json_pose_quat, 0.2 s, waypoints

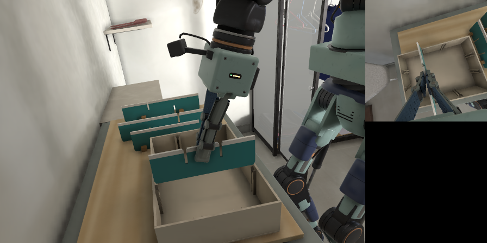R 595 206 961, 33 -5 -94, -15 -99 0, 3. Base. Camera 709 569 1213, -20 -87 -44, -95 29 -13
{"arm": {"position": [0.595, 0.206, 0.961], "rotation": [0.011, 0.983, -0.073, 0.167], "gripper": 0.003}, "base": [0.000, 0.000, 0.000]}

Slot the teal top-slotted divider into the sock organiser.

{"arm": {"position": [0.597, 0.207, 0.951], "rotation": [0.011, 0.983, -0.073, 0.168], "gripper": 0.000}}
